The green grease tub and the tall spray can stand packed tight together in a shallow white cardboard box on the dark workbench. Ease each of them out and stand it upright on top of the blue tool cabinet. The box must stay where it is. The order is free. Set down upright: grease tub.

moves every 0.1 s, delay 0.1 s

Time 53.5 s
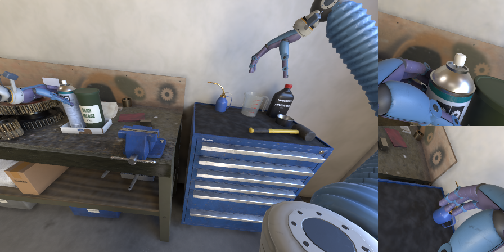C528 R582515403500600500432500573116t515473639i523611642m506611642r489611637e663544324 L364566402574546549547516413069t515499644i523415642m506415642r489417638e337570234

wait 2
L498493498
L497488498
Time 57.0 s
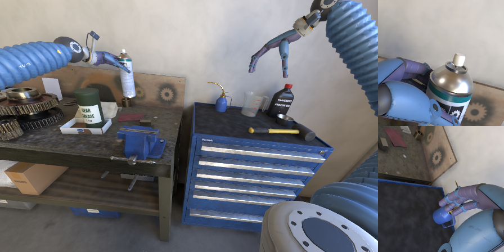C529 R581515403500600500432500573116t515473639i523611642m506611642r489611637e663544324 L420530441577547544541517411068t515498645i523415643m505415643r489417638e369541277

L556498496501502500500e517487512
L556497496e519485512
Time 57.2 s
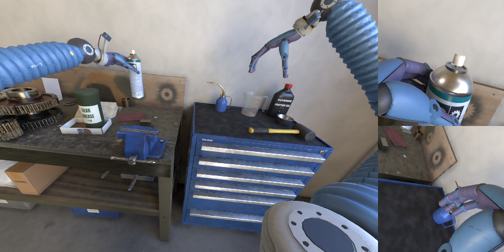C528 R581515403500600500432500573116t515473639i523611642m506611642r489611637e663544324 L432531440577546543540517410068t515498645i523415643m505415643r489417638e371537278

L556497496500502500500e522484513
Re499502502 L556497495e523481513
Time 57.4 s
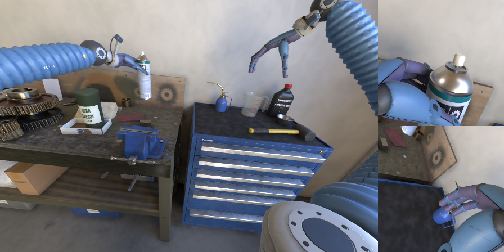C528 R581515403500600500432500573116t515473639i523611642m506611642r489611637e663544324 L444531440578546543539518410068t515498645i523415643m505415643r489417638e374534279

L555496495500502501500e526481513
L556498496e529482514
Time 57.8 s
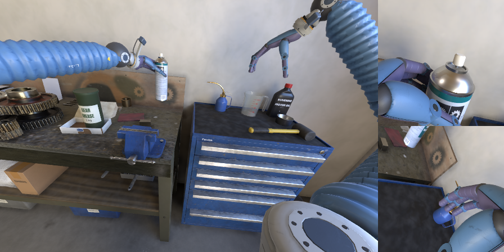C529 R581515402500600500432500573116t515473639i523611642m506611642r489611637e662544324 L467531440579547540537518409068t515498645i523415643m505415643r489417638e383524283

L556497495e531496518
L555497496500501501500i497534492m501519496e531503519
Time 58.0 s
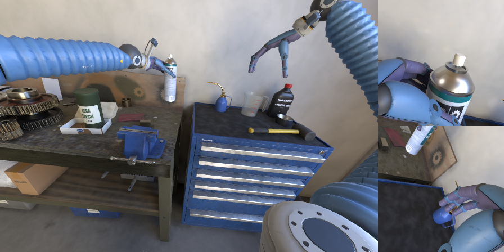C528 R581515403500600500432500573116t515473639i523611642m506611642r489611637e662544324 L479531439579547539535518408068t515498645i523415643m505415643r489417638e388520285

L555498496e532507520
L556498496501501500500e535504520
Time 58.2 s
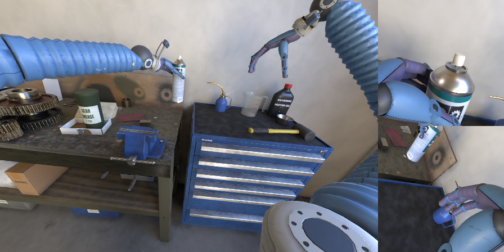C528 R581515403500600500432500573116t515473639i523611642m506611642r489611637e662544324 L490531439579547539534518408068t515498645i522415643m506415643r489417638e394519288

L556499495e537499518
L556502495501501500500e538499516
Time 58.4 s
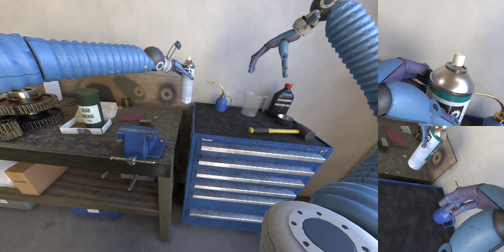C529 R581515402500600500432500573116t515473639i523611642m506611642r489611637e662544324 L502531439579547538534518408068t515498645i522415643m506415643r489417638e400519291

L554508495500501500500e539504518
L551517496
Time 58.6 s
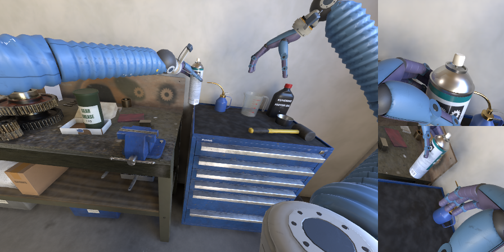C528 R581515402500600500432500573116t515473639i523611642m506611642r489611637e662544324 L514532439580547538533519407068t515498645i522415643m506415643r489417638e406518294

L545523497
L533530496
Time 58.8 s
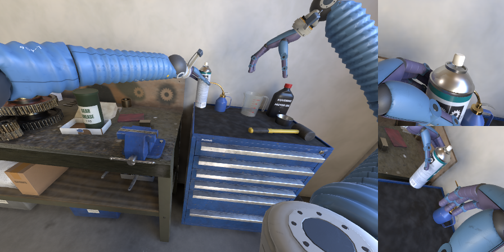C528 R581515402500600500432500573116t515473639i523611642m506611642r489611637e662544324 L524537439580547537533518407068t515498645i522415643m506415643r489417638e412520297

L520531496
L508526497
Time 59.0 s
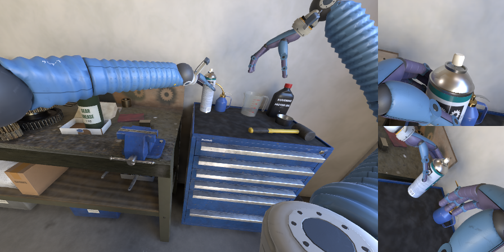C529 R581515402500600500432500573116t515473639i523611642m506611642r489611637e661544324 L530544438580547538533518407068t515498645i522415643m506415643r489417638e416525300

L503518497
L501511497
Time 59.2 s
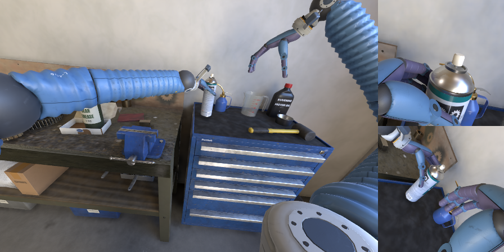C529 R580515402500600500432500573116t515473639i523611642m506611642r489611637e661544324 L532549438580547538533518407068t515498645i522415643m506415643r489417638e416530302

L501507497
hold
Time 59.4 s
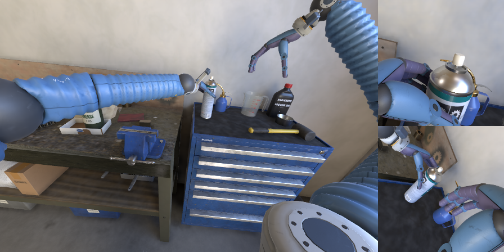C529 R581515402500600500432500573116t515473639i523611642m506611642r489611637e662544324 L532552438580547538533518407068t515498645i522415643m506415643r489417638e416533302

hold
L499499498
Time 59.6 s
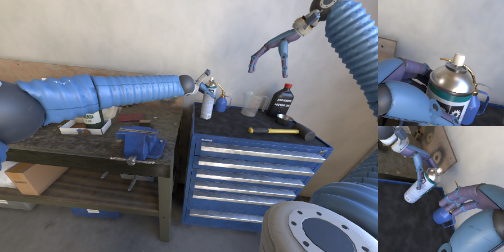C529 R581515402500600500432500573116t515473639i523611642m506611642r489611637e662544324 L532553438580547538533518407068t515498645i522415643m506415643r489417638e416534303

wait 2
L500499498t500477502i499518498m500509499r500505499
Lt499500500i499500500m500501500r499500500
Lt499501502i500499500m500499500r500499500
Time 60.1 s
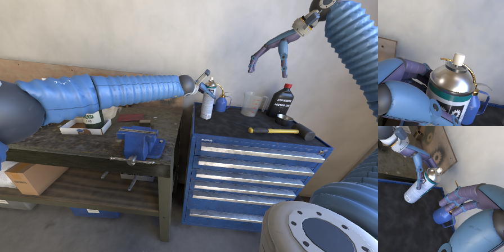C528 R581515403500600500432500573116t515473639i523611642m506611642r489611637e662544325 L532553438580547538533518407069t515498645i522414643m506414643r489417638e416534303

Lt499500501
L500499498t500502498m500499500r500499500
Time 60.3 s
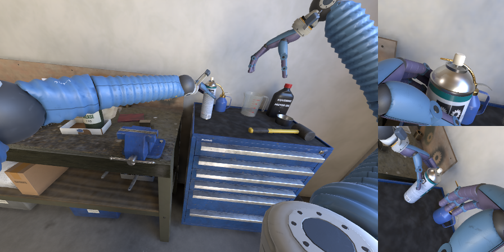C528 R581515403500600500432500573116t515473639i523611642m506611642r489611637e661544325 L532553438580547538533518407071t515499646i522413643m506413643r489416638e416534303

Li500499500r500498500
Lt500506499i500495500m500495500r500495500
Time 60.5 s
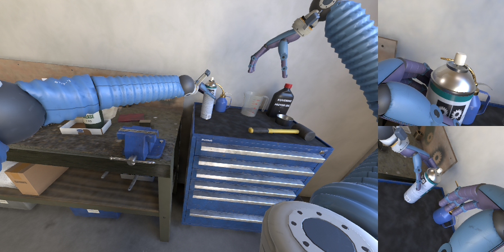C529 R581515403500600500432500573116t515473639i523611642m506611642r489611637e662544325 L532553438580547538533518407073t515501645i522413643m506413643r489416638e416534303

Lt500513497i500488499m500490499r500490500
Lt500518495i500490499m500491499r500488499
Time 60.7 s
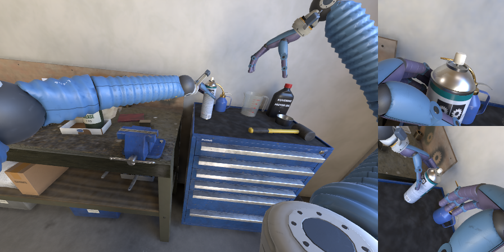C528 R581515402500600500432500573116t515473639i523611642m506611642r489611637e662544325 L532553438580547538533518407078t515503644i522410643m506411643r489413638e416534303

Lt500512497i501496499
Lt500502500
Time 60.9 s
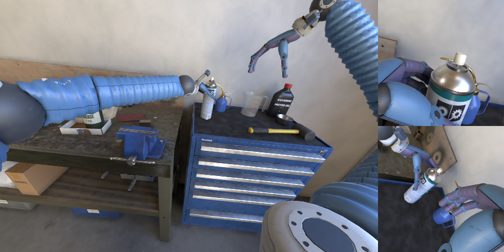C528 R581515402500600500432500573116t515473639i523611642m506611642r489611637e662544325 L532553438580547538533518407097t515515641i522402642m506404642r489405638e416534303

Lt500499501i500501500
Lt500498500
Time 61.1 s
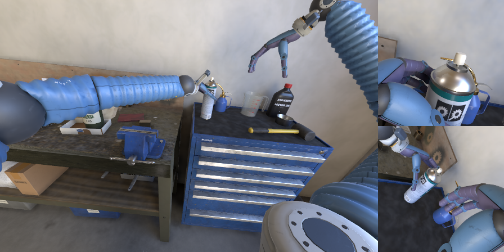C528 R581515402500600500432500573116t515473639i523611642m506611642r489611637e662544325 L532553438580547538533518407101t515518642i523402642m506402642r489402637e416534303

Lt500498499
hold
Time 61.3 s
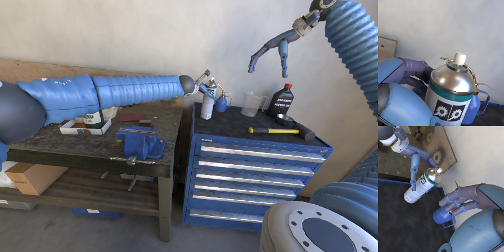C528 R581515402500600500432500573116t515473639i523611642m506611642r489611637e662544325 L532553438580547538533518407100t515517642i523402642m506402642r489401637e416534303

hold
hold
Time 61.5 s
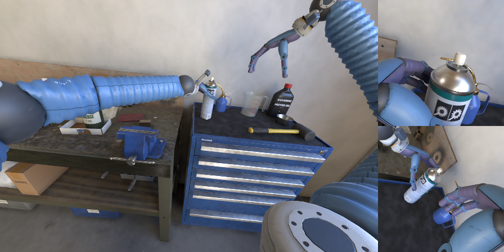C528 R581515402500600500432500573116t515473639i523611642m506611642r489611637e662544325 L532553438580547538533518407098t515515641i523402642m506402642r489401637e416534303

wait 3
L499498497
hold
hold
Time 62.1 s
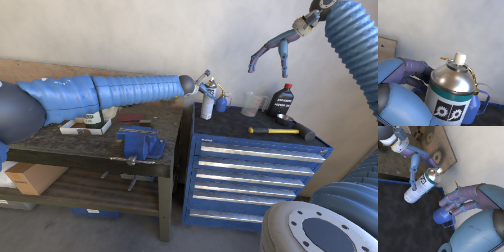C528 R581515402500600500432500573116t515473639i523611642m506611642r489611637e662544325 L532553438580547538533518407098t515515641i523402642m506402642r489401637e415534303

hold
L497495496
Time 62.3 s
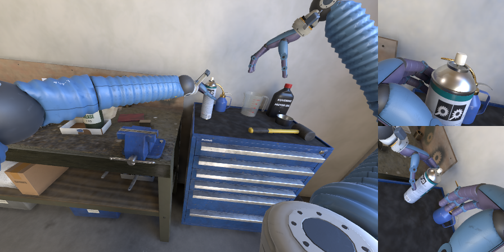C528 R581515402500600500432500573116t515473639i523611642m506611642r489611637e662544325 L532553438580547538533518407098t515515641i523402642m506402642r489401637e415534303

L492493494
L483488491
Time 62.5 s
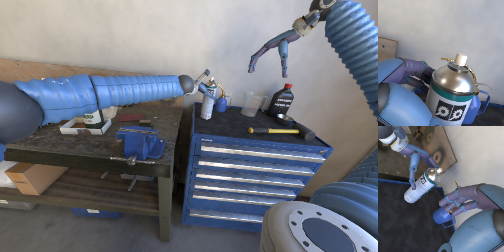C529 R581515402500600500432500573116t515473639i523611642m506611642r489611637e662544324 L531552438580547538533518407098t515515641i523402642m506402642r489401637e415534302

L476485487
L466479483500499500500
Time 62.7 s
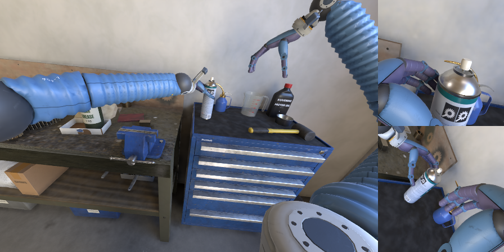C529 R581515402500600500432500573116t515473639i523611642m506611642r489611637e661544324 L527550436580547538533518407098t515515641i523402642m506402642r489401637e412533301

L460477479500497500500e470484483
L455478477500494500500
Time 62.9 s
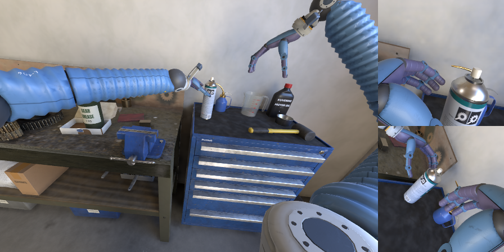C529 R581515402500600500432500573116t515473639i523611642m506611642r489611637e662544324 L520546432579547539534518408098t515515641i523402642m506402642r489401637e406530298

L452483475500492500500t500501500i500499500m500499500r500499500
L450489475500491500500t500505500i500495500m500495500r500495500
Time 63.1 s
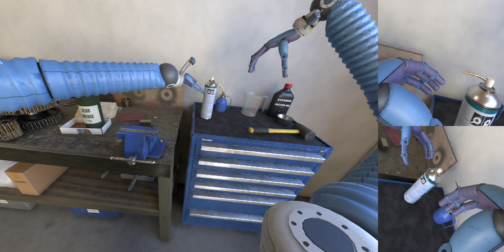C529 R581515402500600500432500573116t515473639i523611642m506611642r489611637e662544325 L510542428577547543539518410098t515515641i523402642m506402642r489401637e397527293

L450492475499490500500t500508499i500492500m500492500r500492500
L450496475499489500500t500509498i500490500m500490500r501490500e466500477
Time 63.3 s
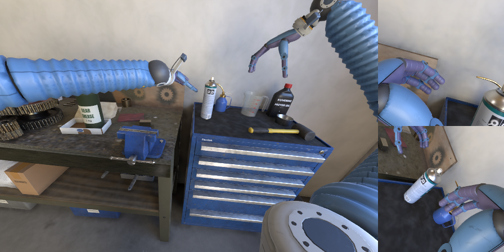C528 R581515403500600500432500573116t515473639i523611642m506611642r489611637e662544325 L500540423574547548545518413105t515519641i523399642m506399642r489398637e388528288

L450496475500489500500t500507498i500492500m500492500r501492500
L450498474500488500500
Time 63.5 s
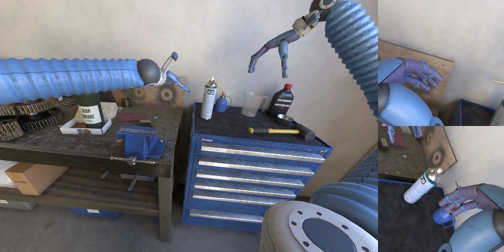C528 R581515403500600500432500573116t515473639i523611642m506611642r489611637e662544325 L489540418570547554553518417116t515525640i523392642m506392642r490391637e380529283

L450501475499487500500
L449501476499486500500e474503477
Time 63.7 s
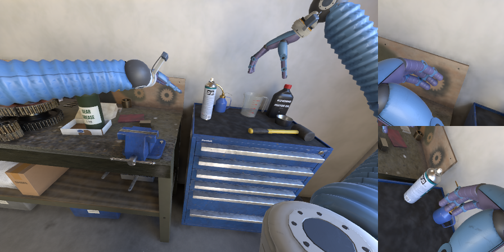C528 R581516403500600500432500573116t515473639i523611642m506611642r489611637e662544325 L478540414565547560560518422116t515527639i523389642m506389642r490389637e372530277

L450501475500486500500e476499476
L450501475500486500500
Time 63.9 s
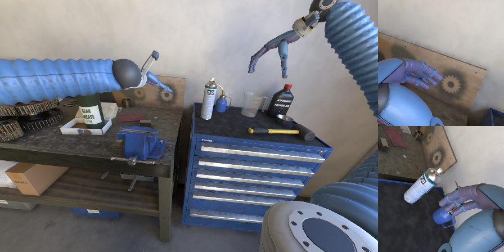C528 R581515403500600500432500573116t515473639i523611642m506611642r489611637e662544325 L467540409558547566568517428116t515527639i523389642m506389642r490388637e366530271

L451499475499486500500
L451500475499486500500
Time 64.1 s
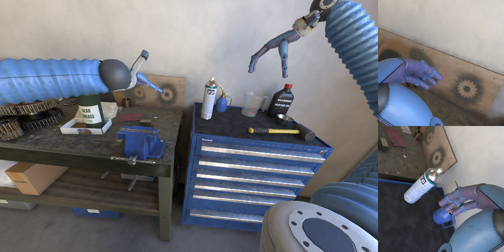C528 R581515403500600500432500573116t515473639i523611642m506611642r489611637e662544325 L457541404551546572575517436116t515527639i523389642m506389642r490388637e361530265

L451500475499485500500
L450501476499485500500e483499477
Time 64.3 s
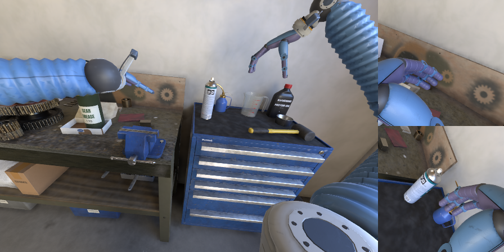C528 R581515403500600500432500573116t515473639i523611642m506611642r489611637e662544325 L446541399544547577581517444116t515527639i523389642m506389642r490388637e356530260

L450501476499486500500e484497476
L450500477500486500500e484497475
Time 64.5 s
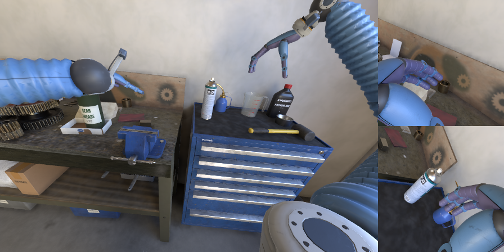C528 R581515403500600500432500573116t515473639i523611642m506611642r489611637e662544325 L435542395535547581587516453116t515527639i523389642m506389642r490388637e352530254

L450500477500486500500
L450502478499487500500
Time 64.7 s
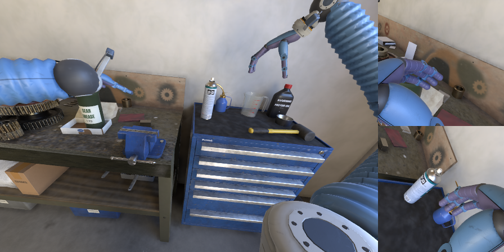C528 R581515403500600500432500573116t515473639i523611642m506611642r489611637e662544325 L424542390527547584591516462116t515527639i523389642m506389642r490388637e348529248

L450503479499487500500
L449505481500488500500
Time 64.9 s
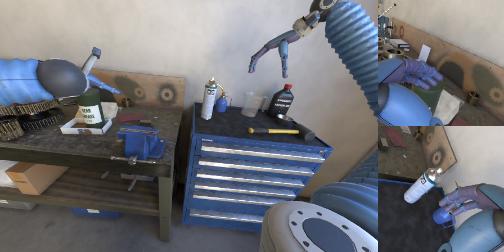C528 R581515403500600500432500573116t515473639i523611642m506611642r489611637e662544325 L413543386520547586594515470116t515527639i523389642m506389642r490388637e345529242

L449508484500489500500e488506479
L449513490499490500500e490507483
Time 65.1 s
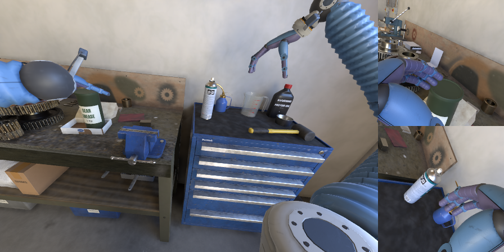C528 R581515403500600500432500573116t515473639i523611642m506611642r489611637e663544325 L402544382512547587596515478116t515527639i523389642m506389642r490388637e342531237

L452516497500490500500e493509490
L464520507500492500500e498514503
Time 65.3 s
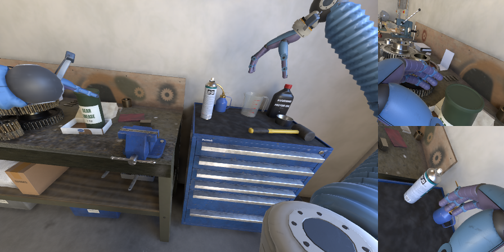C528 R581515403500600500432500573116t515473639i523611642m506611642r489611637e663544325 L392548381506548588598515485116t515527639i523389642m506389642r490388637e340532232

L478521514500494500500e501515512
L490517515e505511516
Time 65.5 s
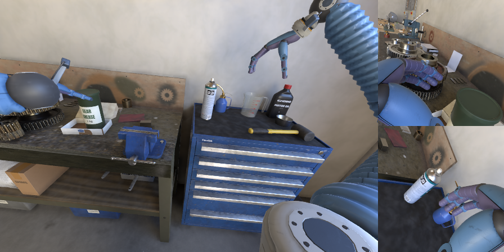C528 R581515403500600500432500573116t515473639i523611642m506611642r489611637e663544325 L385552383502548588598515490116t515527639i523389642m506389642r490388637e339534232

L497507510500498500500
L500503503
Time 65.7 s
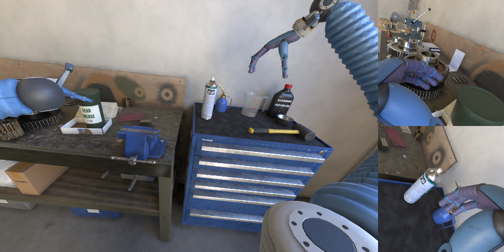C528 R581515403500600500432500573116t515473639i523611642m506611642r489611637e663544325 L383555386500548588599515492116t515527639i523389642m506389642r490388637e339537234

hold
hold
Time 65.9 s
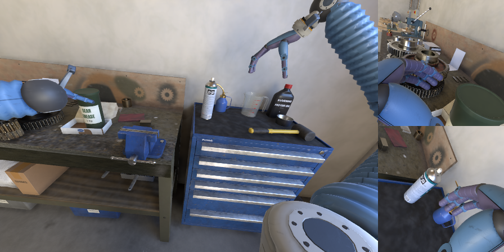C528 R581515403500600500432500573116t515473639i523611642m506611642r489611637e663544325 L383556387500548588599515492116t515527639i523389642m506389642r490388637e340537235

hold
hold
hold
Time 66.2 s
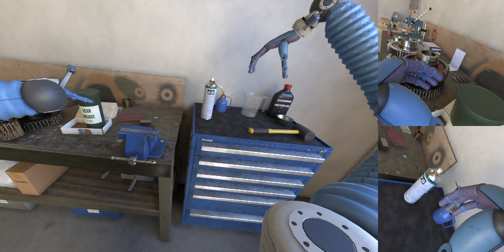C528 R581515403500600500432500573116t515473639i523611642m506611642r489611637e663544325 L383556387499548588599515492116t515527639i523389642m506389642r490388637e340537235

hold
L501498499
hold
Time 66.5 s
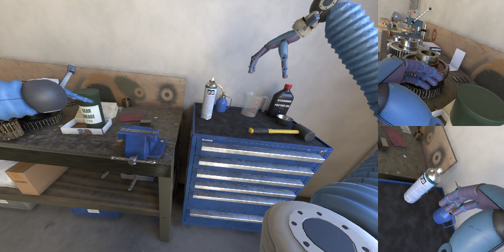C528 R581515403500600500432500573116t515473639i523611642m506611642r489611637e663544325 L383556387499548588599515492116t515527639i523389642m506389642r490388637e340537235

L500498499
hold
hold
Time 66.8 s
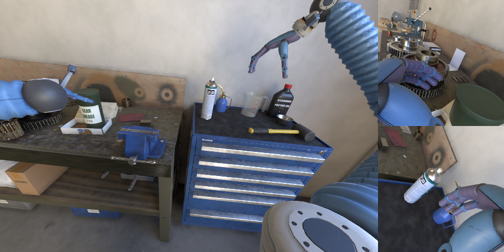C528 R581515403500600500432500573116t515473639i523611642m506611642r489611637e663544325 L383556387499548588599515492116t515527639i523389642m506389642r490388637e340537236

L500502502
L501507507
L502515515
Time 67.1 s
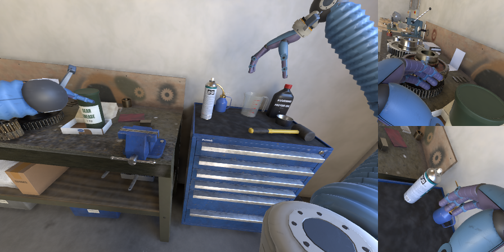C528 R581515403500600500432500573116t515473639i523611642m506611642r489611637e663544325 L383557388499548588599515492116t515527639i523389642m506389642r490388637e340537236

L503521522
L504526529
